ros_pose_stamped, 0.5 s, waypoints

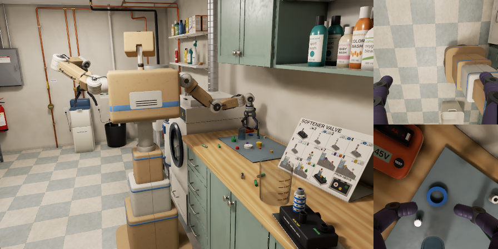R 39 -791 63, 8 -12 -99, -85 -53 0, 48, tips 0 -33 131, 0 32 131. L 365 366 276, 0 0 -100, 0 -100 0, 126, tips 0 75 146, 0 -74 147. Base. Camera -1753 241 642, 93 -28 -26, -29 -96 -2
right_pose: {position: {x: 0.0389, y: -0.7913, z: 0.0628}, orientation: {x: 0.873, y: -0.484, z: 0.062, w: 0.033}}
right_gripper: {position: 0.0482}
right_thumb: {thumb_x: 0.0000, thumb_y: -0.0326, thumb_z: 0.1311}
right_index: {index_x: 0.0000, index_y: 0.0322, index_z: 0.1313}
left_pose: {position: {x: 0.3651, y: 0.3661, z: 0.2763}, orientation: {x: -1.000, y: 0.000, z: 0.001, w: 0.000}}
left_gripper: {position: 0.1261}
left_thumb: {thumb_x: 0.0000, thumb_y: 0.0746, thumb_z: 0.1460}
left_index: {index_x: 0.0000, index_y: -0.0740, index_z: 0.1466}
base: {forward: 0.0000, left: 0.0000, turn_left: 0.000}

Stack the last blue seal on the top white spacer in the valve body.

right_pose: {position: {x: 0.0370, y: -0.7908, z: 0.0057}, orientation: {x: 0.877, y: -0.477, z: 0.055, w: 0.029}}
right_gripper: {position: 0.0484}
right_thumb: {thumb_x: 0.0000, thumb_y: -0.0325, thumb_z: 0.1311}
right_index: {index_x: 0.0000, index_y: 0.0321, index_z: 0.1313}
left_pose: {position: {x: 0.3649, y: 0.3670, z: 0.2761}, orientation: {x: -1.000, y: 0.000, z: 0.001, w: 0.001}}
